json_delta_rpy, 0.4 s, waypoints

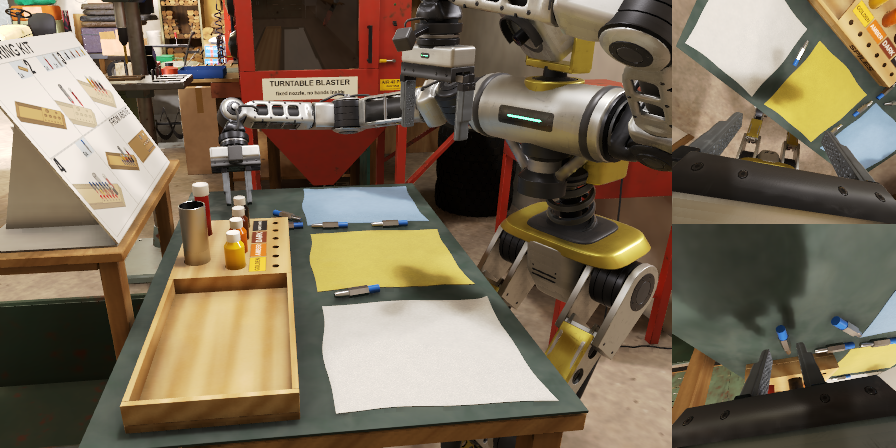R 483 -457 46, 21 53 -82, -93 37 0, 35. L 342 7 275, 0 0 -100, 0 -100 0, 110. Base. Camera 937 634 453, -51 -78 -37, -83 55 -1

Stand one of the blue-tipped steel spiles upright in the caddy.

{"right": {"position": {"x": 6.3, "y": 20.7, "z": -29.9}, "rotation": {"roll": 0.0, "pitch": 0.0, "yaw": -0.5}, "grip": 0.28}, "base": {"forward": -0.2, "left": 0.0, "turn_left": 0.0}}
